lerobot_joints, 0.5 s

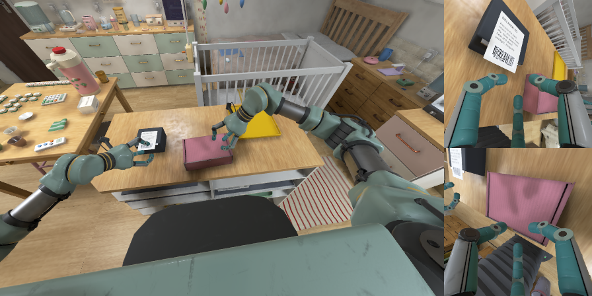R joints 64 37 -67 102 -119 86 -40, 496 -64 137, 2 53 -85, -27 -82 -51, 43, tips 0 -30 146, 25 14 146, -25 14 146. L joints 18 59 -29 121 -144 55 -1, 508 253 113, 65 -43 -62, 54 -30 78, 42, tips 0 30 146, 25 -15 147, -25 -14 146. Torso joints 416. Base. Camera 98 -10 623, 59 -9 -80, -14 -99 0
{"right_j1.pos": 64.4, "right_j2.pos": 36.5, "right_j3.pos": -67.1, "right_j4.pos": 102.2, "right_j5.pos": -118.8, "right_j6.pos": 86.1, "right_j7.pos": -40.1, "right_grip.pos": 30, "right_thumb_x.pos": 0.0, "right_thumb_y.pos": -30.2, "right_thumb_z.pos": 146.3, "right_index_x.pos": 24.8, "right_index_y.pos": 14.5, "right_index_z.pos": 145.9, "right_middle_x.pos": -25.1, "right_middle_y.pos": 14.3, "right_middle_z.pos": 145.7, "left_j1.pos": 17.7, "left_j2.pos": 58.6, "left_j3.pos": -29.3, "left_j4.pos": 121.3, "left_j5.pos": -143.7, "left_j6.pos": 55.0, "left_j7.pos": -0.5, "left_grip.pos": 30, "left_thumb_x.pos": 0.0, "left_thumb_y.pos": 29.6, "left_thumb_z.pos": 146.4, "left_index_x.pos": 25.0, "left_index_y.pos": -14.8, "left_index_z.pos": 146.8, "left_middle_x.pos": -25.2, "left_middle_y.pos": -14.2, "left_middle_z.pos": 146.3, "t1.pos": 416.4, "forward.pos": 0.0, "left.pos": 0.0, "turn_left.pos": 0.0}

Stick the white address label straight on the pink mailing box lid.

{"right_j1.pos": 64.8, "right_j2.pos": 39.4, "right_j3.pos": -64.6, "right_j4.pos": 89.8, "right_j5.pos": -103.9, "right_j6.pos": 84.6, "right_j7.pos": -75.5, "right_grip.pos": 31, "right_thumb_x.pos": 0.0, "right_thumb_y.pos": -30.2, "right_thumb_z.pos": 146.4, "right_index_x.pos": 26.3, "right_index_y.pos": 15.1, "right_index_z.pos": 146.4, "right_middle_x.pos": -25.3, "right_middle_y.pos": 14.3, "right_middle_z.pos": 145.6, "left_j1.pos": 7.2, "left_j2.pos": 54.1, "left_j3.pos": -20.6, "left_j4.pos": 114.7, "left_j5.pos": -144.8, "left_j6.pos": 46.6, "left_j7.pos": 10.7, "left_grip.pos": 30, "left_thumb_x.pos": 0.0, "left_thumb_y.pos": 29.8, "left_thumb_z.pos": 146.4, "left_index_x.pos": 25.3, "left_index_y.pos": -15.0, "left_index_z.pos": 146.9, "left_middle_x.pos": -25.5, "left_middle_y.pos": -14.3, "left_middle_z.pos": 146.4, "t1.pos": 416.4, "forward.pos": 0.0, "left.pos": 0.1, "turn_left.pos": 0.0}
